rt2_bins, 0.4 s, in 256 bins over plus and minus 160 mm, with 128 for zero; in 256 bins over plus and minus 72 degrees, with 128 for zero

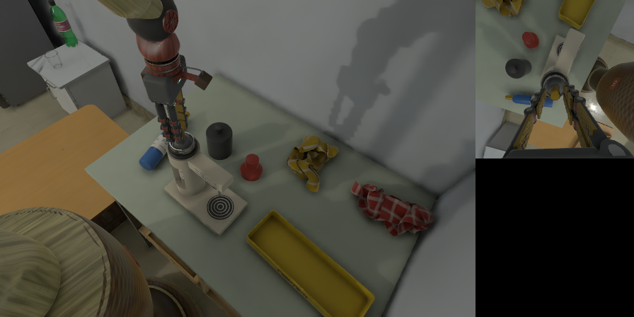R 453 96 276, 1 0 -100, -87 -49 0, 38. Camera 219 -325 801, 42 40 -81, 71 -71 2

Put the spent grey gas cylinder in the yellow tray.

0 128 128 128 128 128 128 255
